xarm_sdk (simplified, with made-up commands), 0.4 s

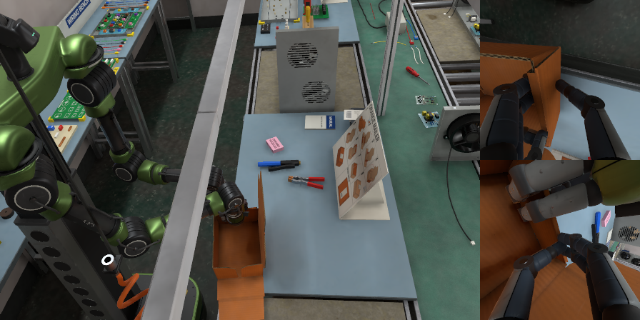R 525 143 90, 5 71 -70, 5 70 71, 0, tips 0 2 142, 12 5 146, -12 6 147. L 461 159 40, 15 -23 -96, -4 97 -23, 8, tips 0 1 145, 12 -24 146, -12 -23 146. Base. Camera 751 -872 1342, -15 71 -69, 99 10 -11
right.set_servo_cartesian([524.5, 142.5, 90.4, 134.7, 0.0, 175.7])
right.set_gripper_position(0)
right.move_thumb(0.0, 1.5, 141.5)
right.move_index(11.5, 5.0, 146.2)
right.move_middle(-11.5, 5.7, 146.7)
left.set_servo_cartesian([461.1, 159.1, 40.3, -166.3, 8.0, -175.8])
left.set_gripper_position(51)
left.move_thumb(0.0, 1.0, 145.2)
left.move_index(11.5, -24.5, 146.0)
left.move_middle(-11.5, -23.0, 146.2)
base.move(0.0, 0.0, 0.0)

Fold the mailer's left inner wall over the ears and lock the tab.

right.set_servo_cartesian([525.2, 136.9, 70.3, 135.2, -0.1, 175.5])
right.move_thumb(0.0, 8.8, 138.4)
right.move_index(11.5, -6.4, 140.9)
right.move_middle(-11.5, -7.2, 141.0)
left.set_servo_cartesian([461.4, 159.2, 40.9, -166.2, 8.0, -175.8])
left.set_gripper_position(0)
left.move_thumb(0.0, -1.6, 143.9)
left.move_index(11.5, -23.9, 145.5)
left.move_middle(-11.5, -21.0, 145.1)
base.move(0.1, 0.0, 0.0)
